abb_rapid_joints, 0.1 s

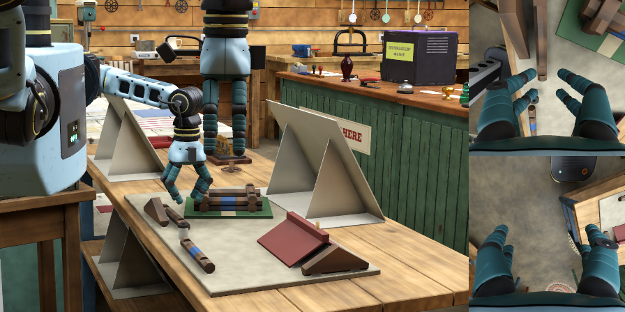R joints -8 132 30 115 -45 86 128, 376 -257 348, 0 0 -100, 0 100 0, 112, tips 19 -66 131, 19 66 131, -19 66 131, -19 -66 131. L joints 91 111 -106 134 -101 80 46, 283 405 90, 0 0 -100, 93 37 0, 30, tips 19 23 131, 19 -23 131, -19 -23 131, -19 23 131. Torso joints 672. Base. Camera 384 -1210 516, 1 98 -20, 100 0 1
T_ROB_R: MoveAbsJ [-8.2,132.3,29.5,115.0,-45.1,86.1,127.9], vmax, fine, tool0;
T_ROB_R: g_MoveTo 111.7;
T_ROB_R: Set_thumb [18.6,-65.9,131.2];
T_ROB_R: Set_index [18.6,65.7,131.2];
T_ROB_R: Set_middle [-18.6,65.7,131.2];
T_ROB_R: Set_ring [-18.6,-65.7,131.2];
T_ROB_L: MoveAbsJ [91.0,110.6,-105.9,133.9,-100.6,79.6,45.9], vmax, fine, tool0;
T_ROB_L: g_MoveTo 30.2;
T_ROB_L: Set_thumb [18.7,23.4,130.7];
T_ROB_L: Set_index [18.6,-23.0,130.5];
T_ROB_L: Set_middle [-18.6,-23.0,130.7];
T_ROB_L: Set_ring [-18.6,23.2,130.5];
Set_torso [672.3];
Set_base [0.0,0.0,0.0];

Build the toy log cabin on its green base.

T_ROB_L: MoveAbsJ [90.4,110.3,-106.7,133.5,-101.4,78.4,46.0], vmax, fine, tool0;
T_ROB_L: g_MoveTo 17.2;
T_ROB_L: Set_thumb [18.7,15.4,128.7];
T_ROB_L: Set_index [18.6,-11.0,127.5];
T_ROB_L: Set_middle [-18.6,-10.0,127.7];
T_ROB_L: Set_ring [-18.6,11.2,127.5];
Set_base [0.0,-0.2,0.0];
